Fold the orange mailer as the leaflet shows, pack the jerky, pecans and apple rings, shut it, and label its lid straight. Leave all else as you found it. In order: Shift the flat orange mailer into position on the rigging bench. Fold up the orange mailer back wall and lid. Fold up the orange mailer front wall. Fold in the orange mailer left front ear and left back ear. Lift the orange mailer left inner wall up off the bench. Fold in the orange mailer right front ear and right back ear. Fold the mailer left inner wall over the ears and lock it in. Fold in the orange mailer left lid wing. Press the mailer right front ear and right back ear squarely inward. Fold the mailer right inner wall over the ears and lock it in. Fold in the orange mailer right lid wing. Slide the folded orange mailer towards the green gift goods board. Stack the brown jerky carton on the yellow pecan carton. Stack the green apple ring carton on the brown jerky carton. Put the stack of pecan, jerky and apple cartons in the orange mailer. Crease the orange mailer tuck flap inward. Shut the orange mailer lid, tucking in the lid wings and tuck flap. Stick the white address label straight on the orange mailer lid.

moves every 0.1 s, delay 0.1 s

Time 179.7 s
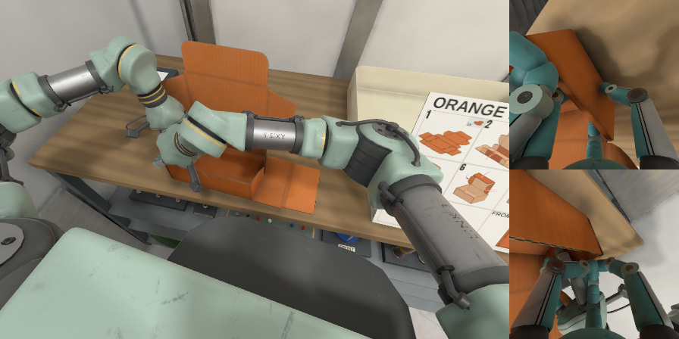C556 R448610335441573535420441488000t500498637i502508641m493503643e553573306 L454620352523597493407524527019t500517647i516492648m484491647e386566312 E519555

L500476500i499500499
L499474499i499500499
L499473498i499500499
Rm529480472 L498473498
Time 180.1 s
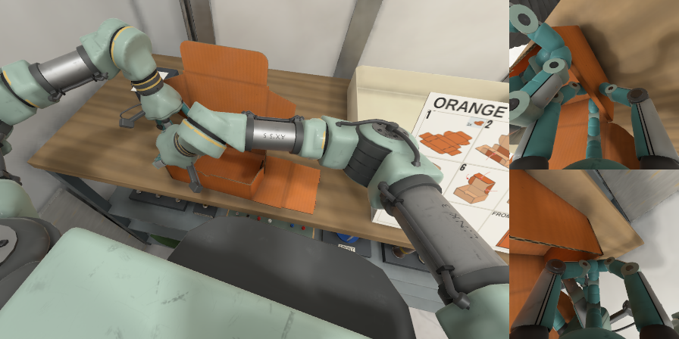C556 R448610335441572536420441488000t500498637i502508641m493503643e552573306 L454612353523597493407524527018t500517646i514491647m485491647e386563313 E519555

Ri476480475 L498478498
Li503501501
Ri476480474 L499495498i504501501
L499498498500501500500i505501501
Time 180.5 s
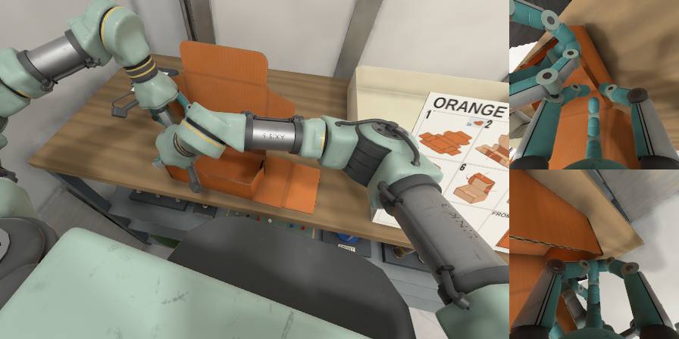C556 R448610335441573536420441488000t500498637i502508641m493503643e552573306 L454606353523597493407524527017t500517646i511491646m485491647e386560314 E519555

Li505501501
Ri476479474 Li506501501
L500500498i507502501
hold
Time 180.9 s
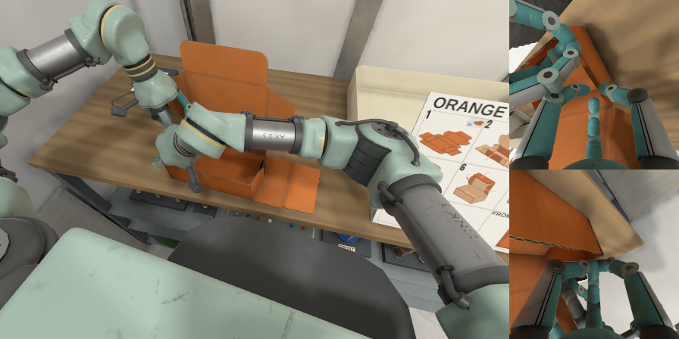C556 R448610335441573536420441488000t500498637i502507641m493503643e552573306 L454605353523597493407524528017t500517646i513491646m485491647e386560314 E519555

Li507502501
hold
Rm529479471 Li506501501
hold
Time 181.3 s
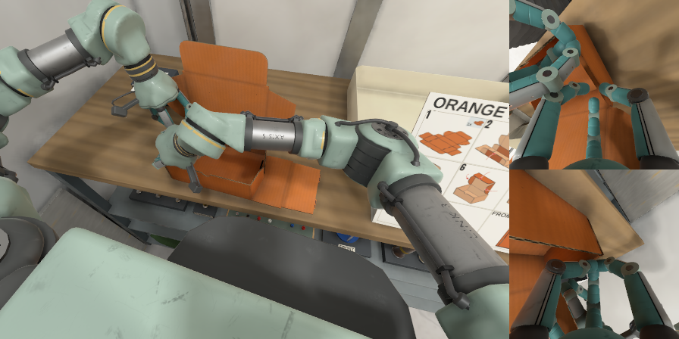C556 R448610335441573536420441488000t500498637i502507641m493503643e552573306 L454605353522597493407524527018t500517646i514492646m485491647e387560314 E519555

hold
Rm529480471
Rm529480472 Lt500495500i498503501m505503500
Ri476480475m529481472 L499501497i497503500
L498502498t500495500i495503500m505503500
